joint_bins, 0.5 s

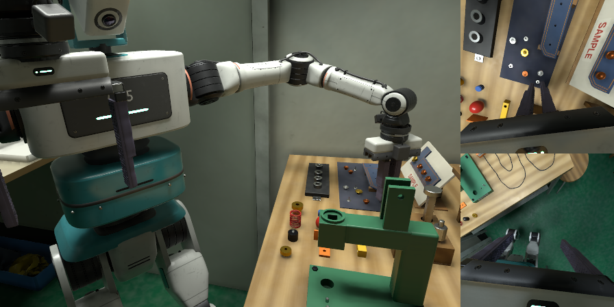R joints 124 38 -91 112 -57 98 -104, 349 -132 306, 0 0 -100, 0 -100 0, 128. L joints 115 86 -128 83 93 -77 -32, 377 594 45, 0 0 -100, 45 89 0, 16. Torso joints 321. Base. Camera 745 -165 485, -77 53 -37, 58 81 -5

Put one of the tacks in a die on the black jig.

128 128 128 128 128 128 128 255 124 127 126 124 131 133 123 32 128 128 128 128
